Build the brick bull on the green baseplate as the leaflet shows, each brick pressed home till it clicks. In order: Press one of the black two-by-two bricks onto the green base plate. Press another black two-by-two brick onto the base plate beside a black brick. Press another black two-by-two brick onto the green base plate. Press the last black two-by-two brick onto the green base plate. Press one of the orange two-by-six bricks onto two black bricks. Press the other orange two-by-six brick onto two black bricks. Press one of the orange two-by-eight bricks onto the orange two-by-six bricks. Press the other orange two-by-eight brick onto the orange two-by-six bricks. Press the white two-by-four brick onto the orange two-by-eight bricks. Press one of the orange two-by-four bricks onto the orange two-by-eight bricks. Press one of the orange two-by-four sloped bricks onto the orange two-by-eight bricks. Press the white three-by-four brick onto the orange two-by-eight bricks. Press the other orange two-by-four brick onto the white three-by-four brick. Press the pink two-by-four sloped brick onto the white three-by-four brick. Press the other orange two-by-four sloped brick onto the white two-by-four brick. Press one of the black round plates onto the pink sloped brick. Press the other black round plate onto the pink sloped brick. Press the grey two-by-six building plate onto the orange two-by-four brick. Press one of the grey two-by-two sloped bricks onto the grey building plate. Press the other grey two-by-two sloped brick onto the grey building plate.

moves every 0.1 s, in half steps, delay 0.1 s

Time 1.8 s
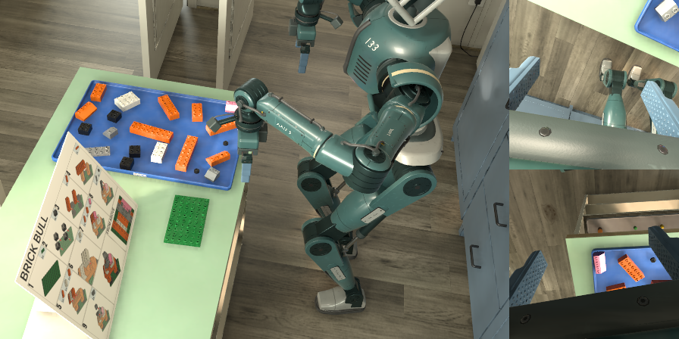C547 R556776612500600500502500400110e544730687 L517782514500600500499500600110e579738472

hold
B501500503
B503501510
B506503520
B509504531
B511505541
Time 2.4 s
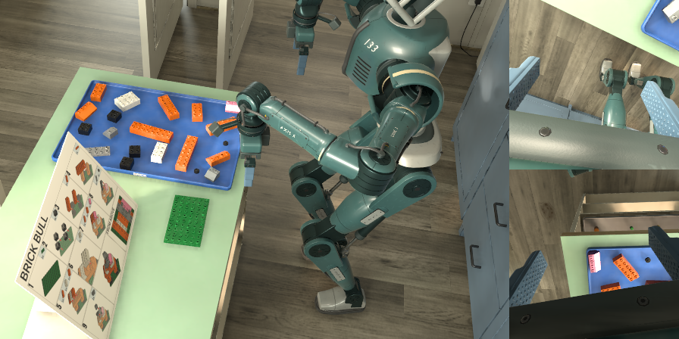C547 R553776608500600500508500400110e537730681 L519782507500600500493500600110e583738468

B513506549
B516507557
B518508564
B520509571
B521510576
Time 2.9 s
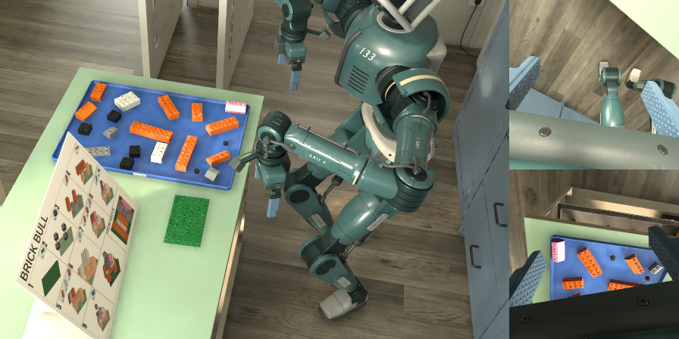C547 R544776587500600500529500404110e513730655 L533782482500600500472500596110e604738458

B522511579
B522511581
B522511583
B522511583
B522511581
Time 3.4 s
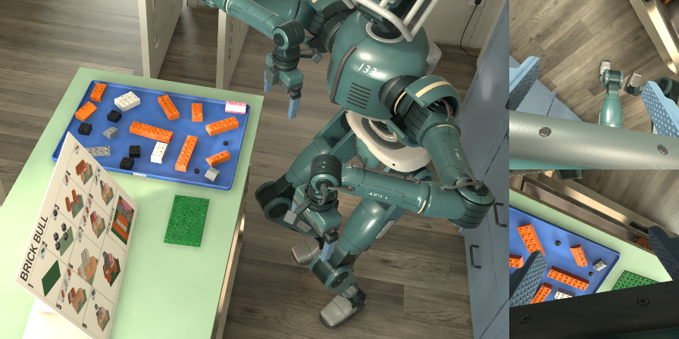C547 R539776560501600500554500416110e493730622 L557782455500600500447500585110e628738451

B521511577
B520510573
B519509567
B517507561
B515506553
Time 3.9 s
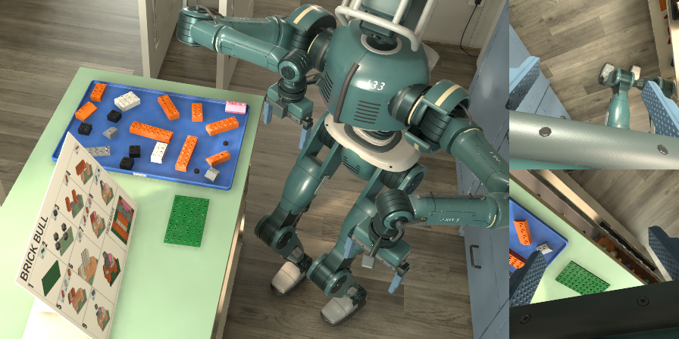C547 R543776530500600500576500435110e480730571 L590782434499600500425499566110e663738452

B512505545
B510505535
B507504525
B504502515
hold
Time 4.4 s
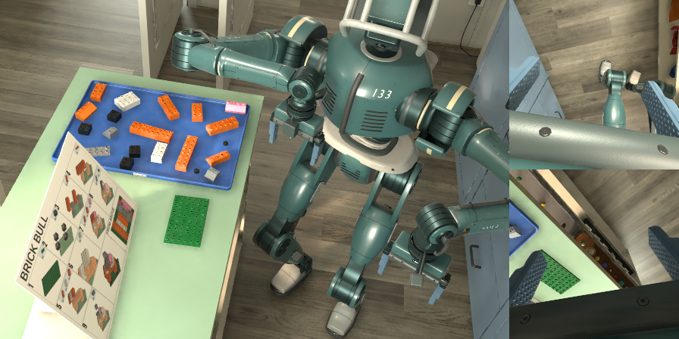C547 R547776518500600500583500444110e480730553 L605782429499600500418499557110e674738455

hold
hold
hold
R483500510500500500460
R463500522500502500460
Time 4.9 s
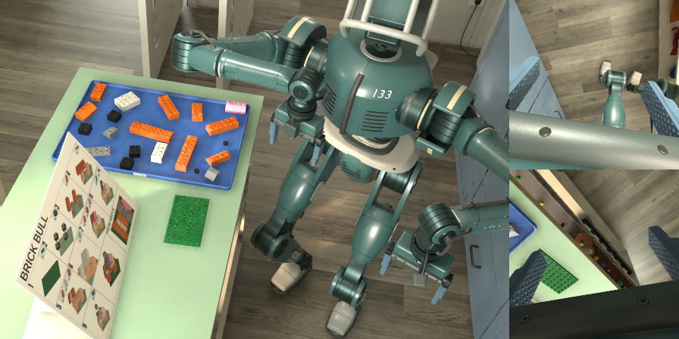C547 R546776519500600500583500444105e479730553 L605782429500600500418500557110e675738456

R441500535500508500460
R423502545500514500460
R410502552500520500460
R405502556500526500466
R404502558502528501500e483522632
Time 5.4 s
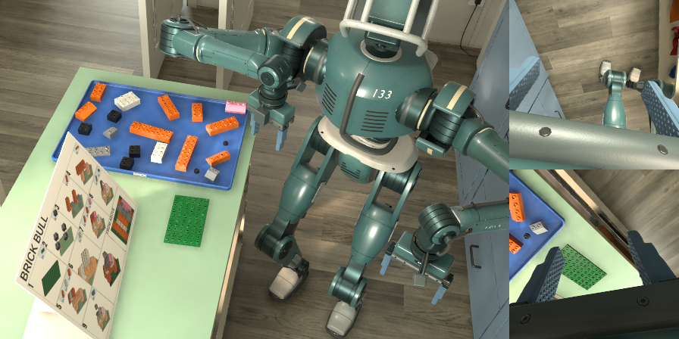C547 R525776531501600499574499433060e469737579 L605782429500600500418500557110e675738456

R404504558502528501500e497522630
R404506558502528501500e507526626
R404506558502528501500
R402508556502530501500
R403508555502530501500
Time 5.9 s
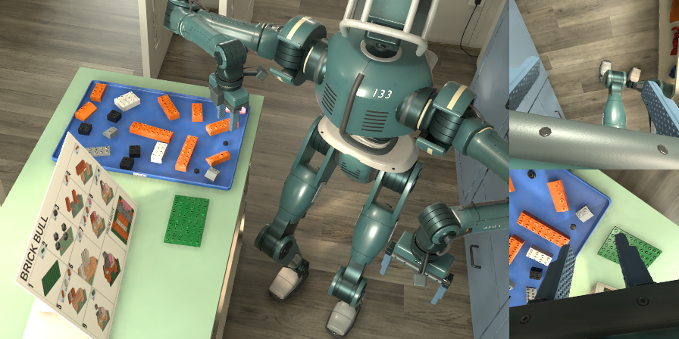C547 R500778545501600500554500416044e472744612 L605782429500600500418500557110e675738456

R405510556502528501500
R404512558499528502500
R404514558499528502500
R405514556502528501500
R403516555502528501500
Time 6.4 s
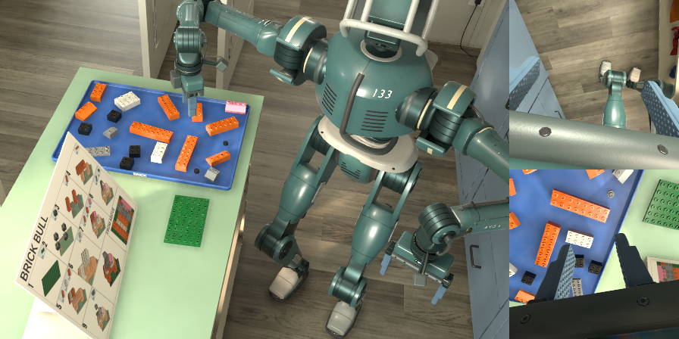C547 R477781559501600499533499406044e480748630 L605782429500600500418500557110e675738456

R403520555502528501500
R405522556502528501500e516508525
R406526554500530503500e511508518
R407530553500530503500e508504513
R407534553500528503500e501500506
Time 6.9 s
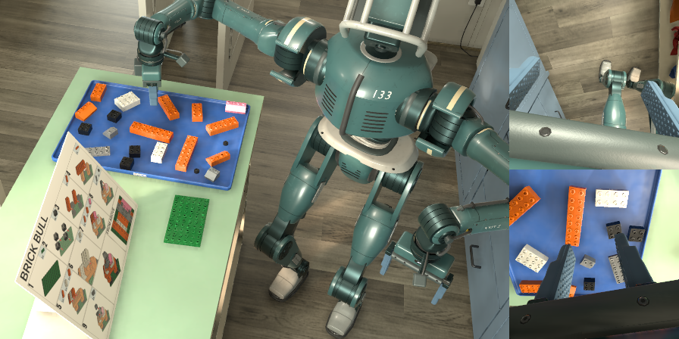C547 R452786573501600500507500400044e485749638 L605782429500600500418500557110e675738456

R409540551502528501500e496500499
R413546549502528501500e493500492
R415554546500528503500e488498489
R420562542499528502500e488498483
R431576538499528502500e483500480
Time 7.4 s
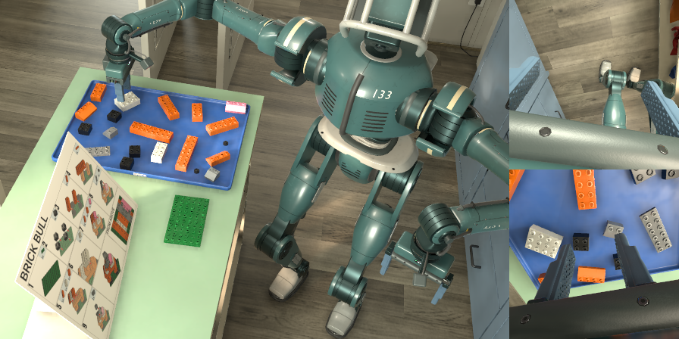C547 R427800588501600500479500402044e484749636 L605782429500600500418500557110e675738456

R443586529500526503500e483502477
R462586517500522503500e484504478
R480576507500518503500
R493554500
R498532499500504500500
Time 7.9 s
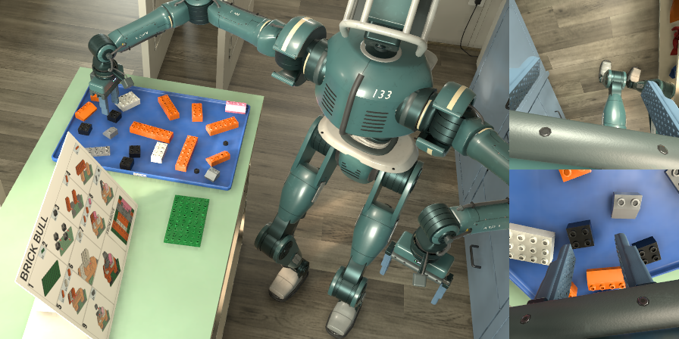C547 R418820593500600500461500408044e481750632 L605782429500600500418500557110e675738456

R500514497
hold
hold
hold
R488490489
R477484477
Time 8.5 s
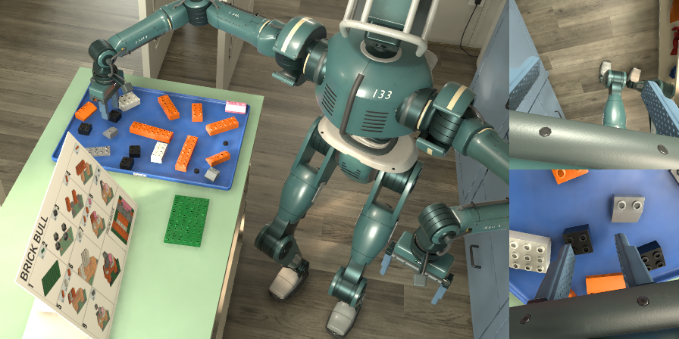C547 R418822593500600500461500408044e480750630 L605782429500600500418500557110e675738456

R464486465502492504500
R455492461502484507500
R450498457503478510500
R449500459503474512500e476500449
R450500457503474512500e477500447
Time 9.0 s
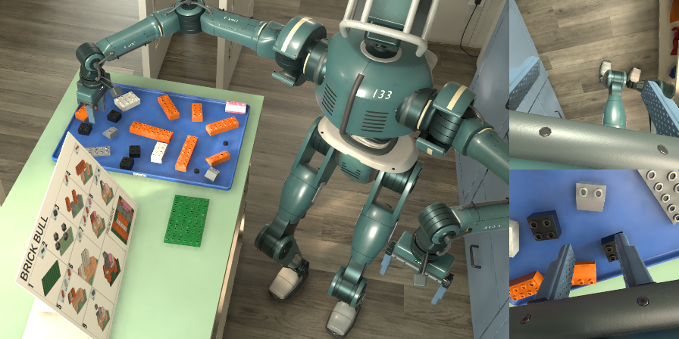C547 R407819583495600501472500404044e474752618 L605782429500600500418500557110e675738456

R453500459503480510500e481500446
R469510474501488506500
R489516492
R500514503
hold
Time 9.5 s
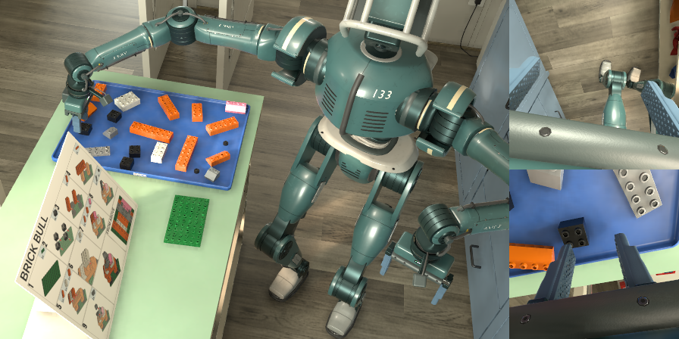C547 R399821576489599501485500401044e471752610 L605782429500600500418500557110e675738456

hold
R500500500
R499502504
R505510524500502500500
R509518542500506500500
